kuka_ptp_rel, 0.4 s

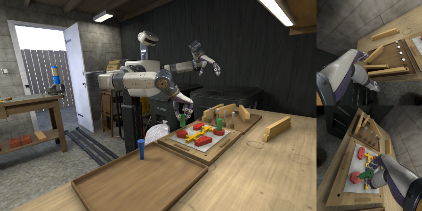R joints 56 86 -56 103 112 -60 -45, 478 -403 134, 4 -1 -100, 59 81 2, 16, tips 15 30 124, 24 63 125, 5 60 125, -10 43 56, -22 42 51. L joints 97 25 -68 107 66 -105 73, 527 46 314, 0 0 -100, -100 0 0, 96, tips 15 12 123, 21 -106 124, 4 -106 125, -13 -107 122, -28 -104 102. Torso joints 687. Base. Camera 695 -1107 384, -43 87 -24, 90 44 -4

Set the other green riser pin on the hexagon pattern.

R: PTP_REL {A1 -0.60, A2 0.62, A3 -0.21, A4 0.94, A5 0.76, A6 0.79, A7 -1.19}
R: GRIP(1.8)
R: SET_thumb({thumb_x -1.7, thumb_y -5.1, thumb_z 2.1})
R: SET_index({index_x -0.4, index_y 2.3, index_z 0.4})
R: SET_middle({middle_x 0.7, middle_y 2.7, middle_z 1.1})
L: PTP_REL {A1 0.02, A2 0.09, A3 0.06, A4 0.18, A5 0.05, A6 -0.06, A7 0.09}
